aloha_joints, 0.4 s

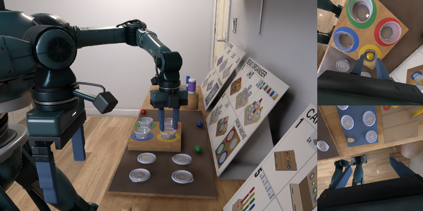R joints 112 85 -102 131 -82 96 -134, 315 -334 979, 1 1 -100, 0 -100 -1, 110. L joints 94 29 -104 95 -87 78 -4, 470 102 879, -1 -1 -100, 93 36 -1, 34. Torso joints 362. Base. Camera 499 -728 1240, -7 94 -33, 100 7 0
[1.635, 0.501, -1.813, 1.652, -1.521, 1.354, -0.064, 0.31, 1.955, 1.490, -1.773, 2.292, -1.431, 1.675, -2.334, 1.00, 0.362, 0.000, 0.000, 0.000]

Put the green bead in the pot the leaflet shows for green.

[1.647, 0.477, -1.794, 1.604, -1.498, 1.381, -0.185, 0.35, 1.954, 1.490, -1.773, 2.292, -1.431, 1.675, -2.334, 1.00, 0.362, 0.000, 0.000, 0.000]
